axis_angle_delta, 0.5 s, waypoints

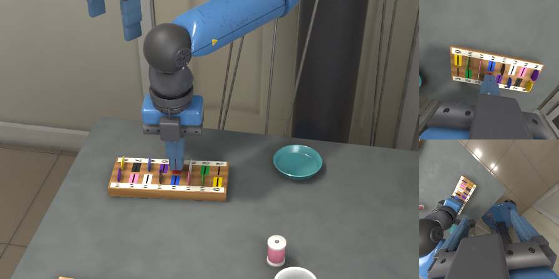R 528 74 255, 0 0 -100, 0 -100 0, 94. L 525 219 42, -1 0 -100, 71 -71 0, 0. Camera 1035 937 800, -49 -60 -63, -76 64 -2

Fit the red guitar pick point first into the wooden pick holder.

right position: 0.0 0.0 0.0
left position: -0.1 0.0 -0.5; rotation: -0.22 -0.97 0.05 0.1; gripper: 1.4
